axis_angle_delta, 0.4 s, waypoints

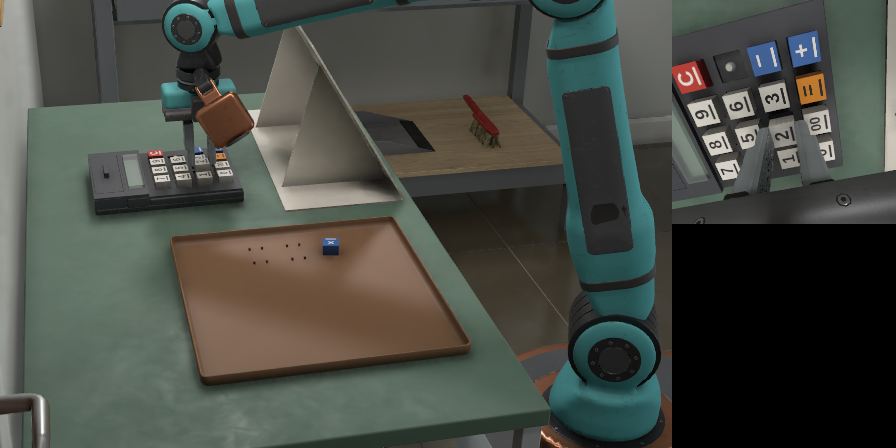R 679 -271 56, 0 0 -100, -100 -4 0, 22. Base. Camera 821 1364 791, -19 -86 -46, -98 21 2

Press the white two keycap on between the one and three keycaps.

position: 0.1 0.0 -0.3; rotation: -0.10 -1.00 0.00 0.1; gripper: 0.0
